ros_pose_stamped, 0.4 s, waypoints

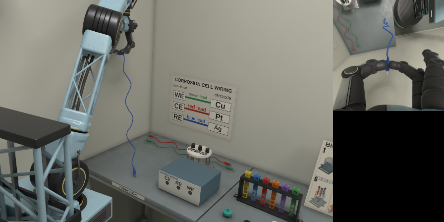R 664 189 1367, -11 6 -99, -91 39 13, 2, tips 0 -15 158, 30 98 175, 0 10 160, -30 98 175. Base. Camera -601 -666 1597, 86 40 -31, 44 -90 5
pose: {position: {x: 0.6645, y: 0.1893, z: 1.3674}, orientation: {x: 0.551, y: -0.832, z: -0.054, w: 0.032}}
gripper: {position: 0.0024}
thumb: {thumb_x: 0.0000, thumb_y: -0.0153, thumb_z: 0.1578}
index: {index_x: 0.0303, index_y: 0.0976, index_z: 0.1755}
middle: {middle_x: 0.0000, middle_y: 0.0104, middle_z: 0.1601}
ring: {ring_x: -0.0303, ring_y: 0.0976, ring_z: 0.1755}
base: {forward: 0.0000, left: 0.0000, turn_left: 0.000}

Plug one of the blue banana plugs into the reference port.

pose: {position: {x: 0.6288, y: 0.1005, z: 1.3547}, orientation: {x: 0.551, y: -0.832, z: -0.054, w: 0.033}}
gripper: {position: 0.0000}
thumb: {thumb_x: 0.0000, thumb_y: 0.0038, thumb_z: 0.1445}
index: {index_x: 0.0303, index_y: 0.0973, index_z: 0.1756}
middle: {middle_x: 0.0000, middle_y: -0.0198, middle_z: 0.1367}
ring: {ring_x: -0.0303, ring_y: 0.0973, ring_z: 0.1756}
base: {forward: 0.0002, left: 0.0000, turn_left: 0.000}
